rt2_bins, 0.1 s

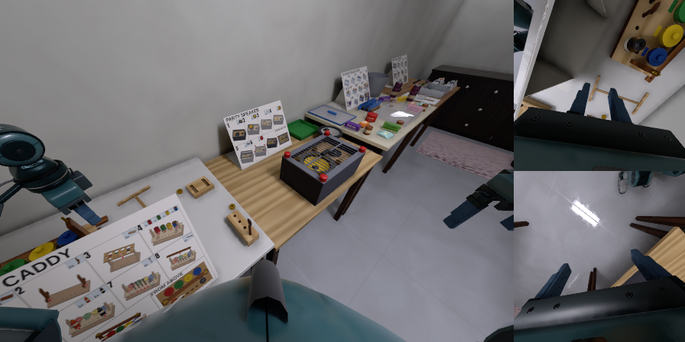R 325 -462 283, 0 0 -100, 0 100 0, 110. L 337 431 236, -1 1 -100, 49 87 0, 34. Base. Camera 113 3 607, 74 3 -67, 4 -100 0

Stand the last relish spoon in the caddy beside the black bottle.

0 128 128 128 128 128 128 0 140 110 129 128 127 147 176 128 128 128
